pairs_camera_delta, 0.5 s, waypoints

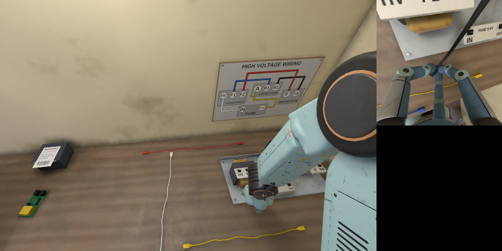R 263 295 671, 24 59 77, 83 29 -48, 2, tips 0 -17 144, 4 2 146, -5 2 147. Base. Head 3 44. Camera 744, 0 -72 -70

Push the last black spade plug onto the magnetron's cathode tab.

position x=+35 y=+5 z=-3 rotation rx=+0.6 ry=-11.5 rz=+0.4 grip=+51 thumb thumb_x=+0 thumb_y=+34 thumb_z=-25 index index_x=-42 index_y=-23 index_z=-54 middle middle_x=+42 middle_y=-23 middle_z=-56 | base forward=+0 left=+0 turn_left=+0.0 | head pan=+0.1 tilt=+0.1
